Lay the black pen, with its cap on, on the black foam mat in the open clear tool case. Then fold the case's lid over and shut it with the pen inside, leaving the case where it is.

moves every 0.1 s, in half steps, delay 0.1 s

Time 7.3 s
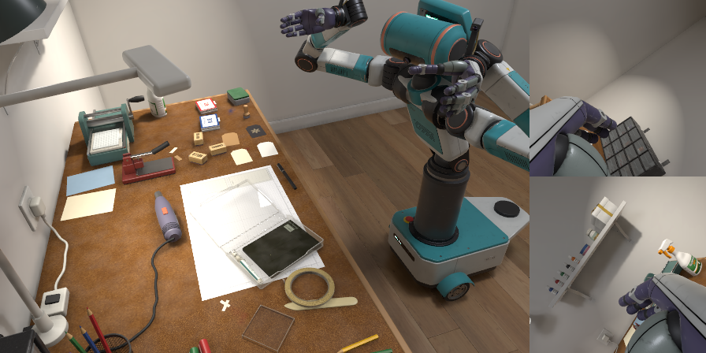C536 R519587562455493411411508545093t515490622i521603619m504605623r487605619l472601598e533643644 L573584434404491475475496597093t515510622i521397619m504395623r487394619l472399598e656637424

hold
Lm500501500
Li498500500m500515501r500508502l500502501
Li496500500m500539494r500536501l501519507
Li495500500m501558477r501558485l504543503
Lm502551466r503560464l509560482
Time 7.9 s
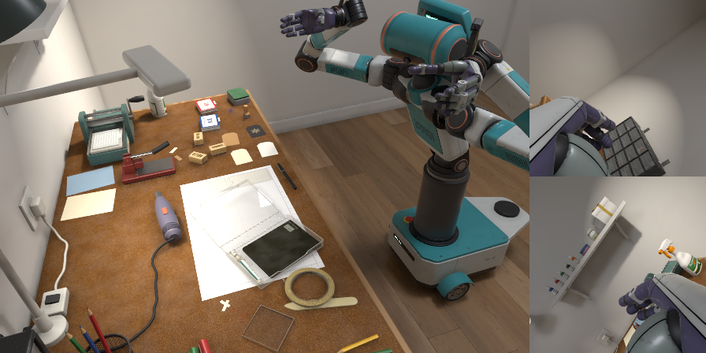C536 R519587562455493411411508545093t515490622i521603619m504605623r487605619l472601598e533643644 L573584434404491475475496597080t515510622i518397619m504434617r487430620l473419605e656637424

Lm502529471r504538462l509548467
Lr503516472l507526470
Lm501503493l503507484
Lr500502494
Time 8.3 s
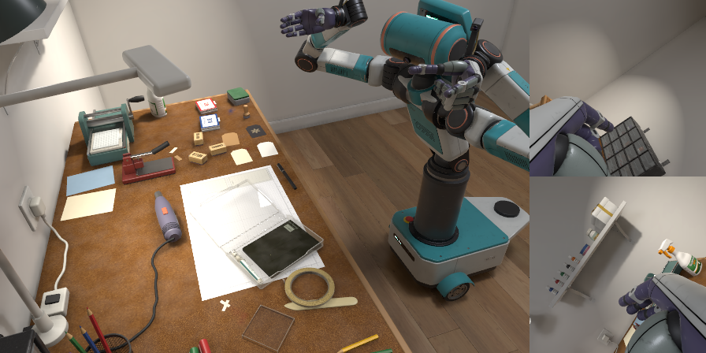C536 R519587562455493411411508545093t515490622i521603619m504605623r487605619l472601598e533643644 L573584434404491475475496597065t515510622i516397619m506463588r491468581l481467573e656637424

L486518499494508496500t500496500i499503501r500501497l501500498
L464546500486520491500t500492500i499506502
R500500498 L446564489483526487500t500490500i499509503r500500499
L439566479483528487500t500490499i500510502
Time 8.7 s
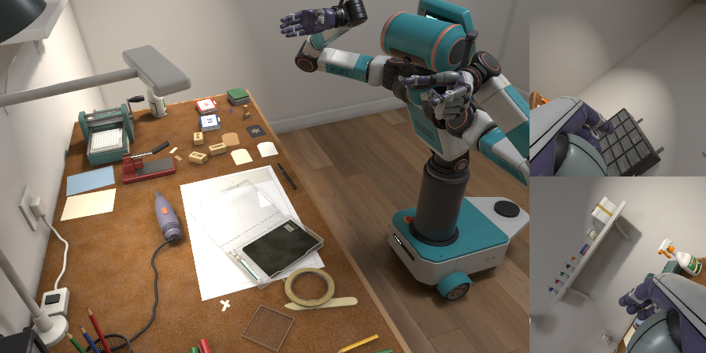C536 R519587562455493411411508545093t515490622i521603619m504605623r487605619l472601598e533643644 L565593433401496488488506599055t515503622i515403620m507464587r491469578l481467571e648654422

L443566485483528487500t500490496i500510497
L450568498481528487500t500489489i500510491e471612523
L457566512481528487500t500490487i500510486
L461566522481528487500t501490489i501510487
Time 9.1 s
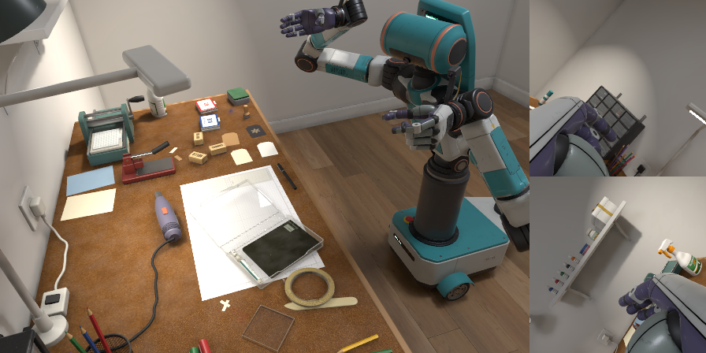C536 R519587562455493411411508545093t515490622i521603619m504605623r487605619l472601598e533643644 L553608433401506510511520597034t515489613i515416613m507464587r491469578l481467571e640679426

L460562532481528487500t501491493i502510492
L460560538481526485500t502490495i502510497
L460556544481524483500t501490497i501509499
L458552548479522483500t500496498
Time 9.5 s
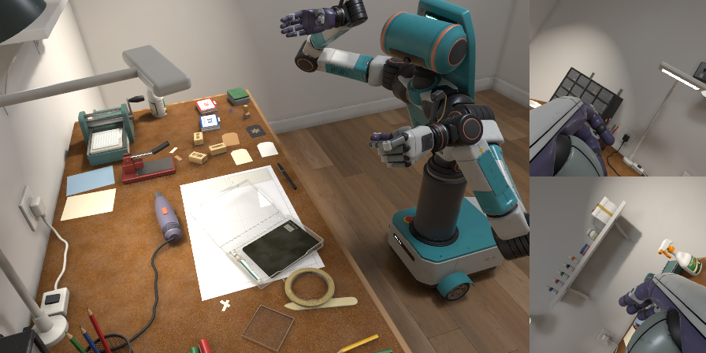C536 R519587562455493411411508545093t515490622i521603619m504605623r487605619l472601598e533643644 L544623442406520527533532589016t517477605i517429606m507464587r491469578l481467571e641688430

L458548550477522483500t500497499
L458546552479520481500t500498500
L459542556477516481500t501500500e505446478
L459538560475516481500t500499500i501504499m500501499r500500498l501501498
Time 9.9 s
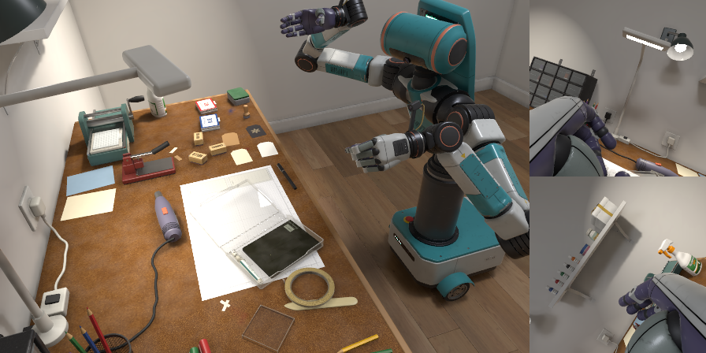C536 R519587562455493411411508545093t515490622i521603619m504605623r487605619l472601598e533643644 L535634454415539535550541576011t517474604i517431605m507464587r491469578l481467571e642681427

L461534558477514481500i500501500m499500500r500500499l501500500
L466530552477510481500i500502499l501500500e475430477
L472526553477508481500t500499500i499499500m500499501e442472489
L471524555475508481500i500499500e412508502
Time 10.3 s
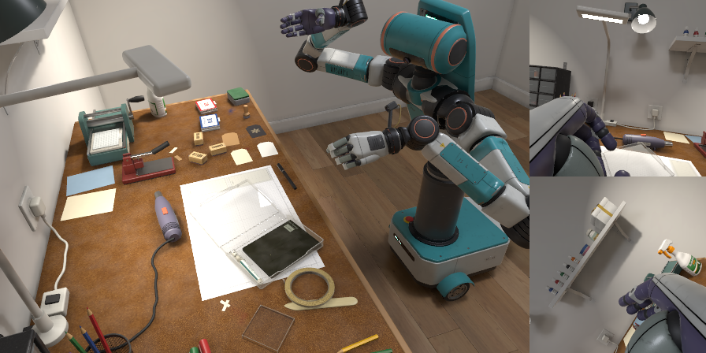C536 R519587562455493411411508545093t515490622i521603619m504605623r487605619l472601598e533643644 L527642467425557533563545564009t517473604i518433605m506464586r491469578l482468570e635669423

L471522559473508481500
L477520559471506479500
L479518555469504479500
L480516549469504479500
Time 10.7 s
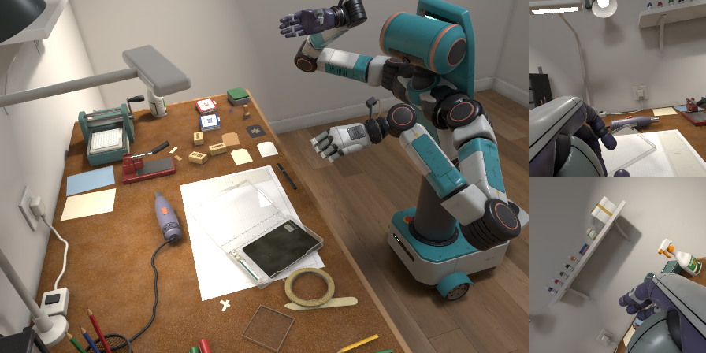C536 R519587561455493411411508545093t515490622i521603619m504605623r487605619l472601598e533643644 L522648479437574522573547550010t517472604i518432605m506463587r491469578l482468570e612671426

R502498502 L472518543471504479500
L460522536473504477500
L455524530477506475500
L455528522481504475500
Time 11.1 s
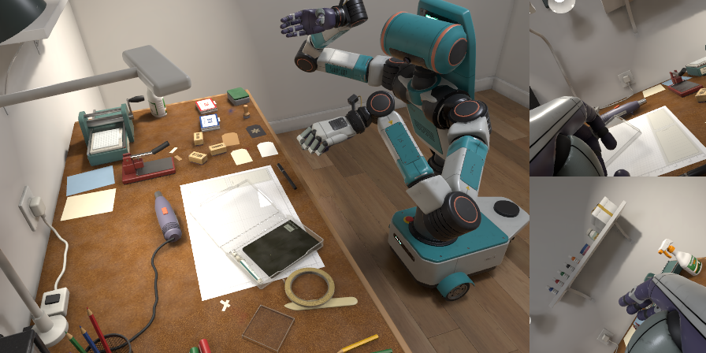C536 R519587561455493411411508545093t515490622i521603619m504605623r487605619l472601598e533643644 L514654486452588507582542538010t517472604i518432605m506463587r491469578l482468570e593669433

R502498502 L459530518483504473500
L463534514487504471500
L468538506491502470500
R502500498 L472542501497500468500
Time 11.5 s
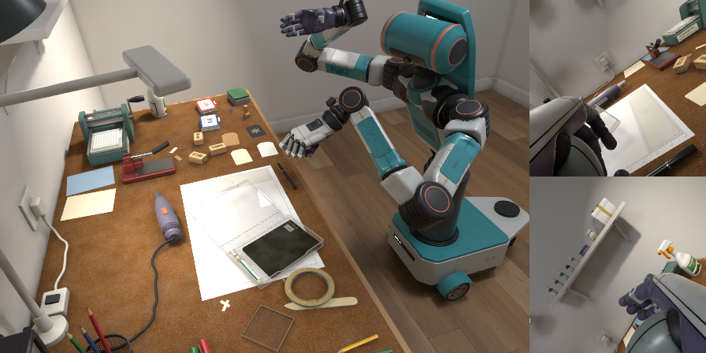C536 R519587562455493411411508545093t515490622i521603619m504605623r487605619l472601598e533643644 L507662490473596498591526532010t517472604i518432605m506463587r491469578l482468570e582666440

L474544501502502466500
R500498500 L476548499502502466500e475494521
L482542497503500470500
R502498500 L492520500
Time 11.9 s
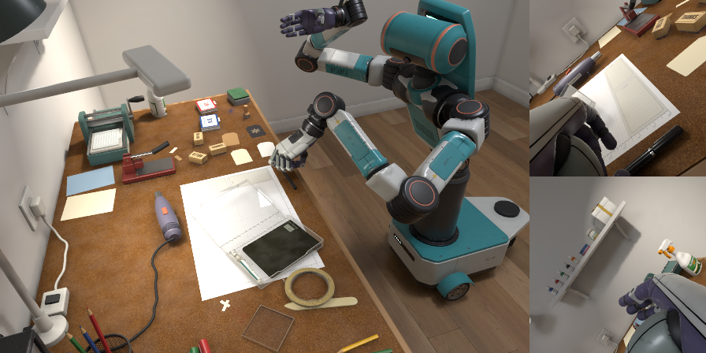C536 R519587562455493411411508545093t515490622i521603619m504605623r487605619l472601598e533643644 L502672489499600500595501531010t517472604i518432605m506463587r491469578l482468570e576666445

L500502502500500496500
L502498502
hold
L500502500500498502500
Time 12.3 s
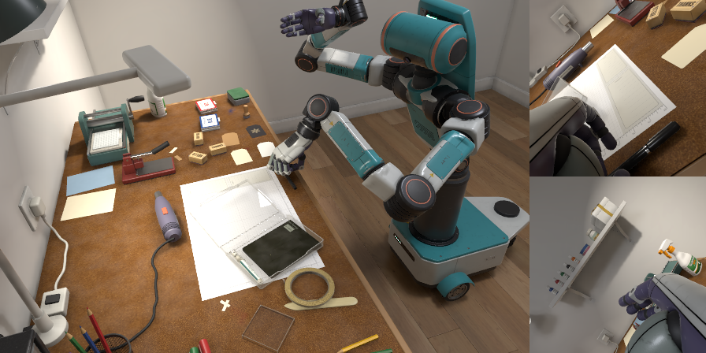C536 R519587562455493411411508545093t515490622i521603619m504605623r487605619l472601598e533643644 L502673489501600500595499531010t517472604i518432605m506463587r491469578l482468570e576666445

L502510502500496502500
L502518504
L502518504500498500500
L502516502
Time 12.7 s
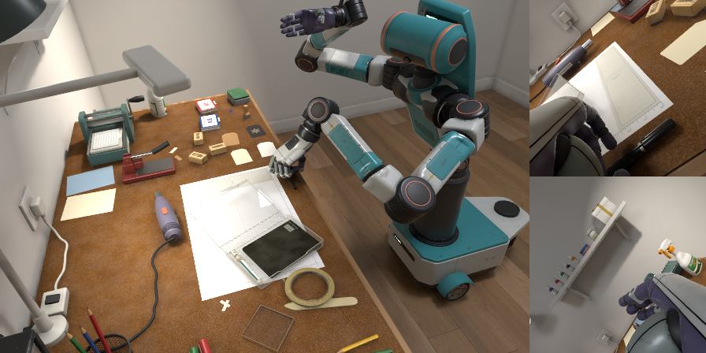C536 R519587562455493411411508545093t515490622i521603619m504605623r487605619l472601598e533643644 L502676490500600500594500533010t517472604i518432605m506463587r491469578l482468570e576668445

L500514500
L500510500
hold
L502504500
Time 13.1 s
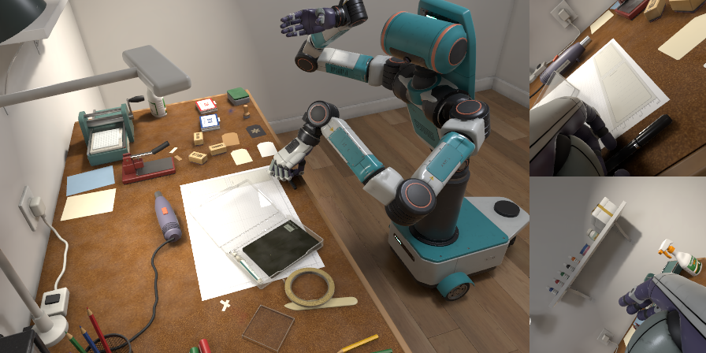C536 R519586562455493411411508545093t515490622i521603619m504605623r487605619l472601598e533643644 L502678490499600500594501534009t517472604i518433604m506463587r491469578l482468570e577669445

Li499499501
Li499499502
Lt500497500i500501501
Lt500495500i500504501
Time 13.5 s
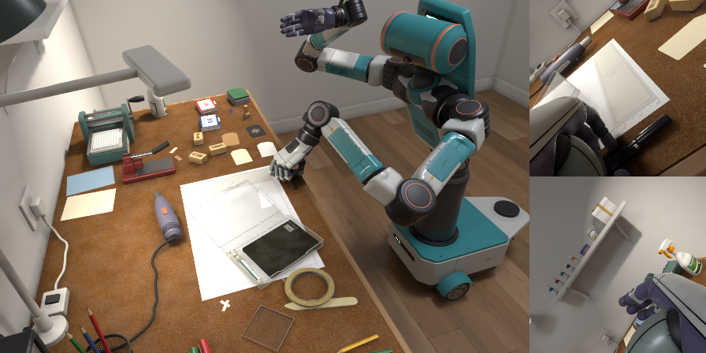C536 R519587562455493411411508545093t515490622i521603619m504605623r487605619l472601598e533643644 L502678490499600500594501534009t517472604i518433604m506463587r491469578l482468570e577669445

L502504500
Lt500497500i500504500
Lt500498500i500504500
R504498502 Lt500498500i500504500
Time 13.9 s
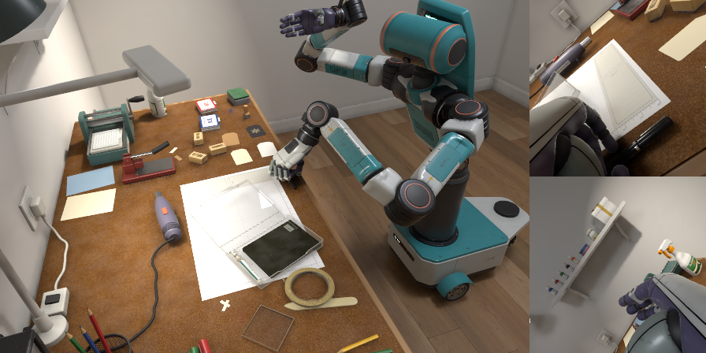C536 R519586562454493411411508545093t515490622i521603619m504605623r487605619l472601598e533643644 L502678490499600500594501533002t517467604i518438604m506463587r491469578l482468570e576669445

R502500498 Lt500498500i500504500
R500500496 Lt500497500i500504499
R498500496 Lt500497500i501504499
Lt500497500i500504499
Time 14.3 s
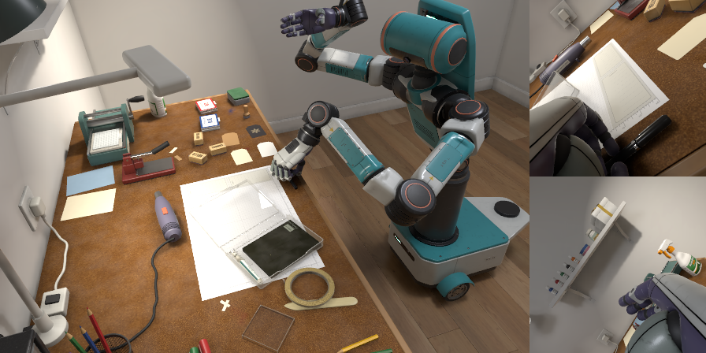C536 R519587562455493411411508545093t515490622i521603619m504605623r487605619l472601598e533643644 L502678490499600500594501534000t517464604i519442603m506463587r491469578l482468570e577669445

L502502500t500501500i500501500
R500498502 L500502502t500499498i500503498m500502496r500501497l501500498
R500498502 L500500504i501503498r500501496l502501496
L502492502t501496498i501504498m500502496r500501496
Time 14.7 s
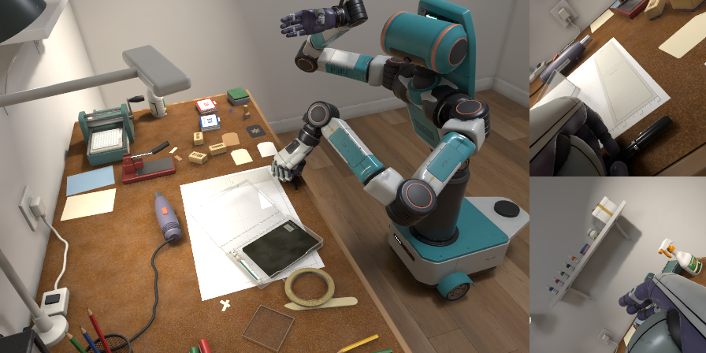C536 R519587561455493411411508545093t515490622i521603619m504605623r487605619l472601598e533643644 L502678490500600500594500534000t517464603i519443603m507465584r491469576l482468568e577669445

L500484502m500502496r500501496l502501496
L500478500m500502496r500501496l501501496
L500474500m500501496r500501496l501501496e494480498
L500468500m500501496r500501496l501500497e496464494
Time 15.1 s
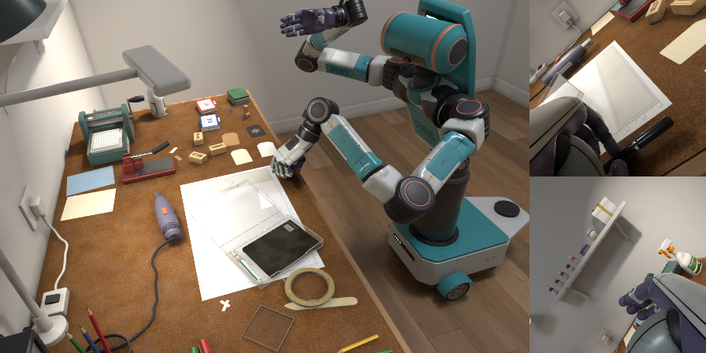C536 R519587562455493411411508545093t515490622i521603619m504605623r487605619l472601598e533643644 L502674490500600500594500533000t518463603i519443603m507467579r492470572l483470563e576666445

L502470500m500501496r500501496l501500498e500464492
L502480500m500501496r500501496l501499498e500478496
hold
Lm500500497r500500497l500499499
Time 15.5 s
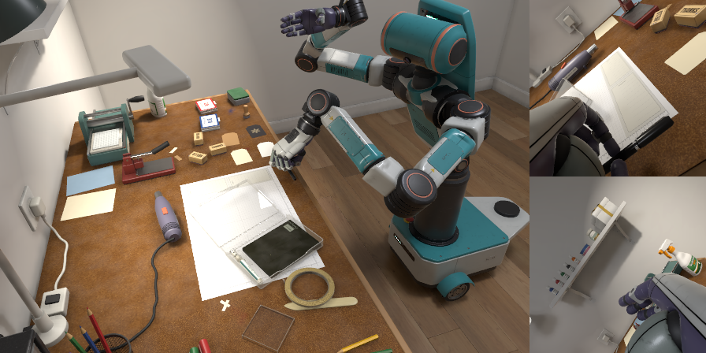C536 R519587562455493411411508545093t515490622i521603619m504605623r487605619l472601598e533643644 L502670490500600500594500533000t518463604i519443603m507468575r492471568l484469559e575661444

R502498502
hold
L502498498r500500497
L497490470492508504500
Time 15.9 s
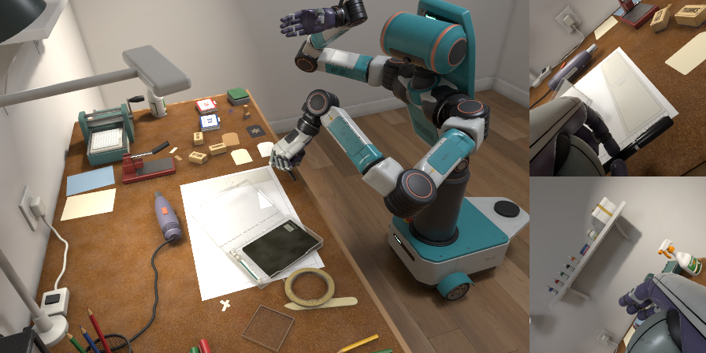C536 R519587562455493411411508545093t515490622i521603619m504605623r487605619l472601598e533643644 L502670490500600500594500533000t518463604i519443603m507468573r492471567l483469559e575661444

L493480434482518507500
L494474416475522511500
L494474414473522511500
R502500500 L494476414478522509500
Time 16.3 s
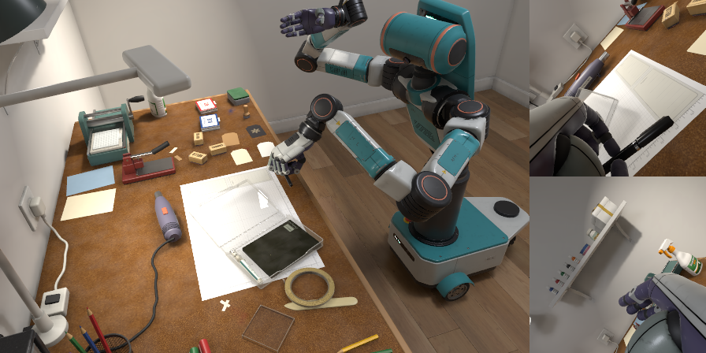C536 R519587562455493411411508545093t515490622i521603619m504605623r487605619l472601598e533643644 L500665472492598483598511518000t518463604i519443603m507468573r492471566l483469558e584659437

L494478412482522507500
L494484414488522505500e549492470
L494490416492524502500e547492474
L494494414500524498500
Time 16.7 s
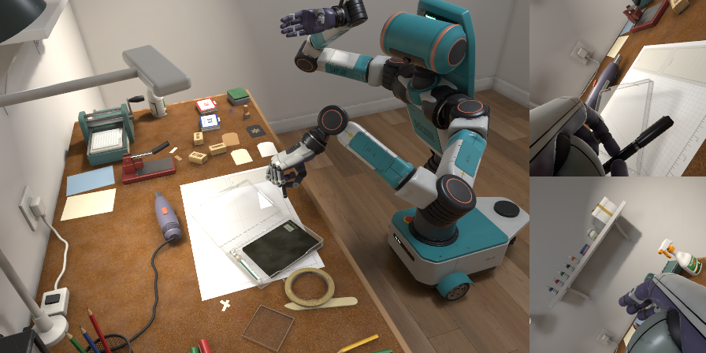C536 R519587562455493411411508545093t515490622i521603619m504605623r487605619l472601598e533643644 L498662453485596475599515498000t518463604i519443603m507468573r492471566l483469558e594657430

L492500414508524496500
L492506416512524491500
L494508416517524487500
R500498502 L490512421519522487500
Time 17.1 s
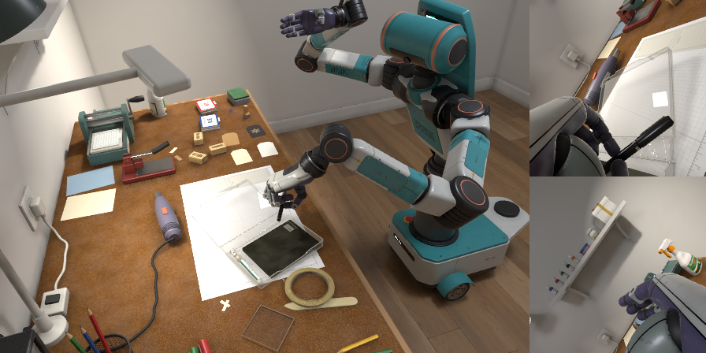C536 R520587561455493411411508545093t515490622i521603619m504605623r487605619l472601598e533643644 L497663434488599487598509482000t518463604i519443603m507468573r492471566l483469558e597656429

L489520425517520487500
R500498502 L493526436513514487500
L494532448509506486500
L495526470504502490500
